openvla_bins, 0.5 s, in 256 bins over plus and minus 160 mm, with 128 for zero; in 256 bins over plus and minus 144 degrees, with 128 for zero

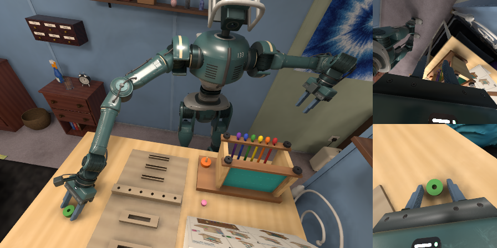R -433 321 630, -48 87 7, -79 -47 39, 58. L 521 -76 764, -29 72 63, 22 69 -69, 39. Base. Camera 719, 9 -72 -69

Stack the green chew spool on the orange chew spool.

128 128 128 128 128 128 37 128 128 128 128 128 128 91 128 128 128
